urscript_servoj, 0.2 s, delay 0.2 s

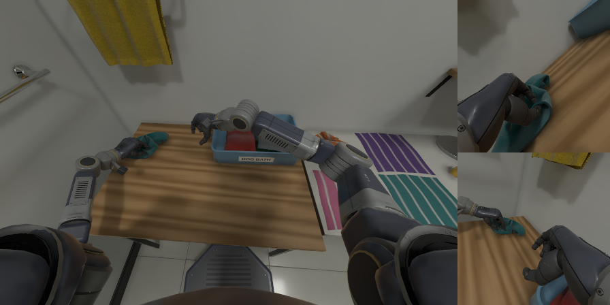R joints 18 69 -75 88 61 -49 35, 519 122 187, -6 43 -90, 79 57 22, 27, tips 15 18 124, 15 76 125, 6 44 74, -10 40 66, -21 39 59. L joints 75 41 -61 65 95 -48 -71, 578 410 30, 46 -19 -87, -80 33 -50, 0, tips 16 -38 123, 17 -54 123, 7 -45 63, -10 -42 57, -21 -41 51. Torso joints 501. Base. Head 0 52. Camera 109 2 615, 61 0 -79, 0 -100 0
servoj([0.3129, 1.2027, -1.3106, 1.5296, 1.0624, -0.8552, 0.6187]) # right
rq_move(182) # right
set_thumb([0.015, 0.018, 0.124]) # right
set_index([0.015, 0.076, 0.125]) # right
set_middle([0.006, 0.044, 0.074]) # right
set_ring([-0.010, 0.040, 0.066]) # right
set_little([-0.021, 0.039, 0.059]) # right
servoj([1.3074, 0.7121, -1.0720, 1.1378, 1.6630, -0.8325, -1.2377]) # left
rq_move(255) # left
set_thumb([0.016, -0.038, 0.123]) # left
set_index([0.017, -0.054, 0.123]) # left
set_middle([0.007, -0.045, 0.063]) # left
set_ring([-0.010, -0.042, 0.057]) # left
set_little([-0.021, -0.041, 0.051]) # left
set_torso([0.501])
set_base([0.000, 0.000, 0.0000])
set_head([0.0003, 0.9083])

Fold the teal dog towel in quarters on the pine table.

set_thumb([0.015, 0.017, 0.124]) # right
set_middle([0.007, 0.044, 0.075]) # right
servoj([1.3113, 0.7272, -1.0982, 1.1347, 1.6861, -0.8173, -1.2379]) # left
set_thumb([0.016, -0.047, 0.120]) # left
set_index([0.018, -0.046, 0.121]) # left
set_middle([0.007, -0.044, 0.063]) # left
set_ring([-0.010, -0.043, 0.056]) # left
set_base([0.000, 0.000, 0.0002])
